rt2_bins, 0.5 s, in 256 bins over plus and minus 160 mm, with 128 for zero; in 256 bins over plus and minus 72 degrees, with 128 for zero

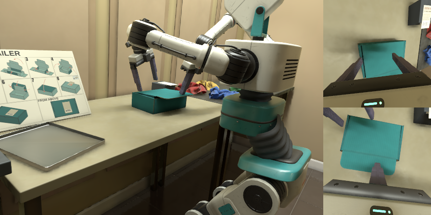R 400 0 105, 35 -1 -94, -3 -100 0, 0. L 552 96 130, -1 -37 -93, 5 -93 37, 114. Base. Camera -286 968 334, 62 -74 -26, -75 -66 8

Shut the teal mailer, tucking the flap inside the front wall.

0 128 129 127 128 128 128 255 128 126 128 127 129 128 28 128 128 128
